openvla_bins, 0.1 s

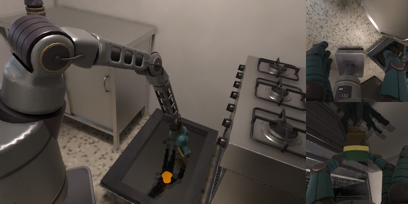R 225 337 1499, 29 68 67, -31 -59 74, 74, tips 0 -55 232, 37 160 210, 0 47 235, -37 161 209. L -594 -241 1163, -8 81 58, 94 -14 32, 202, tips 0 120 232, 37 -117 234, 0 -117 234, -37 -117 234. Camera 1386, 8 -81 -58

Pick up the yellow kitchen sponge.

119 134 115 126 139 138 74 128 128 128 128 128 128 128 128 128 128 129 127 128 128 128 128 128 128 255 128 128 128 128 128 128 128 128 128 128 128 128
